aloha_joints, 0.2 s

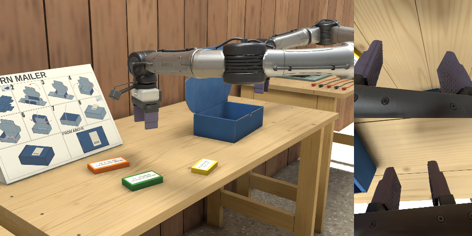R joints 96 42 -103 104 92 -80 63, 520 -198 124, 0 0 -100, -4 -100 0, 40. L joints 91 48 -96 60 94 -85 70, 640 452 125, 0 -1 -100, 85 -53 1, 77. Torso joints 247. Camera -56 1379 451, 51 -82 -26, -85 -53 0
[1.581, 0.830, -1.684, 1.041, 1.639, -1.480, 1.225, 0.82, 1.678, 0.738, -1.796, 1.815, 1.609, -1.401, 1.100, 0.43, 0.247]

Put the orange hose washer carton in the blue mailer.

[1.584, 0.806, -1.708, 0.919, 1.653, -1.471, 1.230, 0.82, 1.675, 0.739, -1.798, 1.814, 1.606, -1.398, 1.099, 0.43, 0.249]
